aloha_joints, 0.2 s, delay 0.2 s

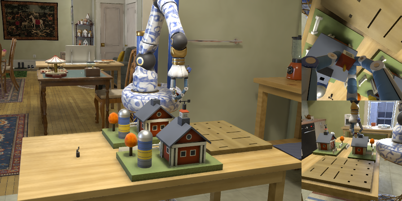R joints -57 14 -34 123 11 46 -6, 378 165 188, -1 0 -100, 92 38 -1, 15, tips 0 -31 146, 6 5 145, -6 5 146. Torso joints 581. Base. Camera 1902 88 488, -98 -3 -21, -3 100 2
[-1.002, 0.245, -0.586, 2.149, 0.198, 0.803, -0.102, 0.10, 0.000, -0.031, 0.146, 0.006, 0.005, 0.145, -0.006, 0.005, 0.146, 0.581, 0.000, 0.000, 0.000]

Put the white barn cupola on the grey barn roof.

[-0.865, 0.145, -0.662, 2.153, 0.121, 0.894, -0.270, 0.00, 0.000, -0.017, 0.141, -0.004, -0.005, 0.138, 0.002, -0.002, 0.140, 0.581, 0.000, 0.000, 0.000]
